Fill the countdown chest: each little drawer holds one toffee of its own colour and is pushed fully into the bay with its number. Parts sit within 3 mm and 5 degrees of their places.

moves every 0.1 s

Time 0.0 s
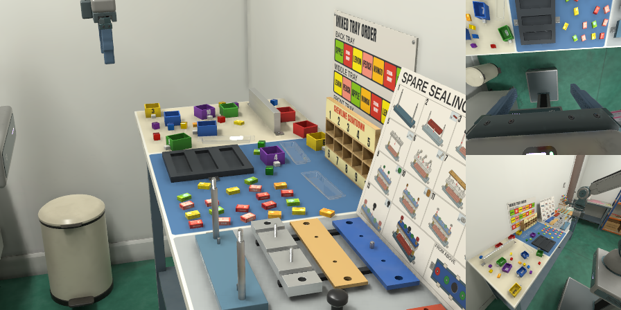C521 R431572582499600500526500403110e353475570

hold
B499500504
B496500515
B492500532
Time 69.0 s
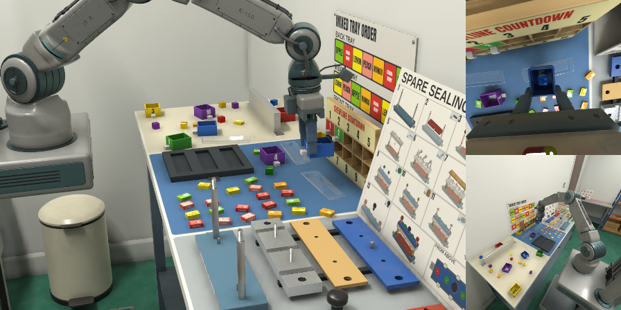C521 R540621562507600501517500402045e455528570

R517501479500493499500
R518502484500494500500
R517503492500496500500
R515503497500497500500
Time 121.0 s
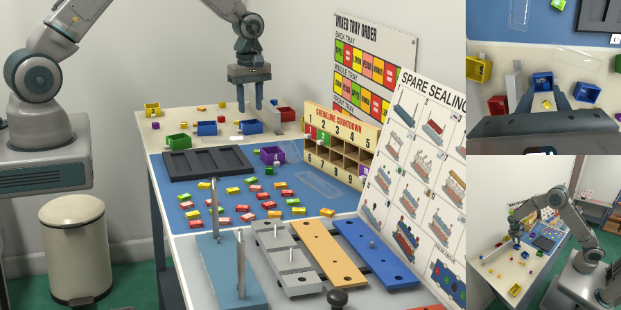C521 R509627659500600500407500464040e442518632

R500500500500500500460
hold
hold
hold
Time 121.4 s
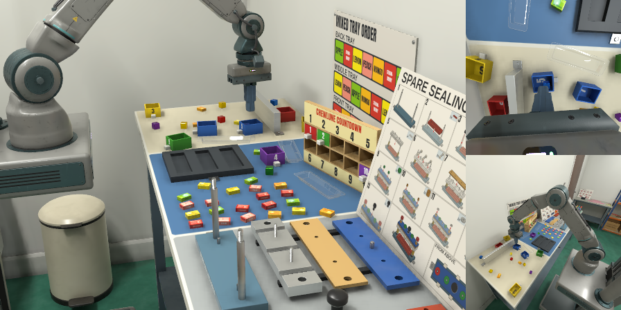C521 R509627659500600500407500464000e442518632

R499504500500501500500
R496510502500503500500
R494516503500504500500
R494519504500503500500
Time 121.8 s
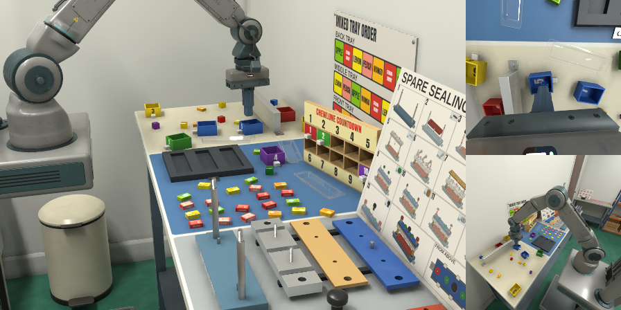C521 R507631660500600500406500467000e443519633

R496518503500502500500
R498514501
R499509500500501500500
hold
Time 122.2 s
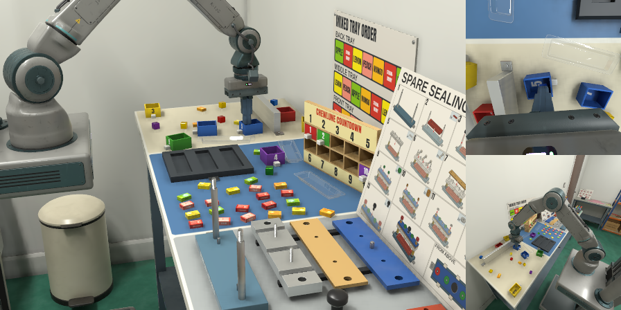C521 R506637661500600500405500469000e444521635

R500501500
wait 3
R500501500
hold
R500502500
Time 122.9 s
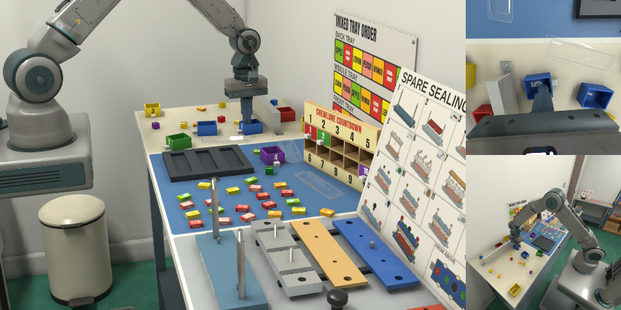C521 R506638661500600500405500469000e445522635

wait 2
R501502499
R502502498500499500500
R504501497500498500500
R504501497500498500500
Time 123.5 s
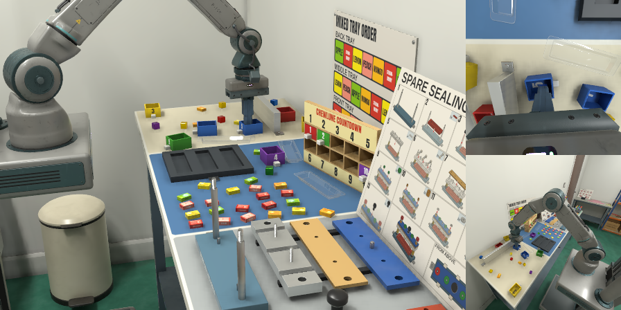C521 R507638660500600500405500468000e445522635

R504502497500498500500
R504502498500498500500
R504502497500498500500
R504501497
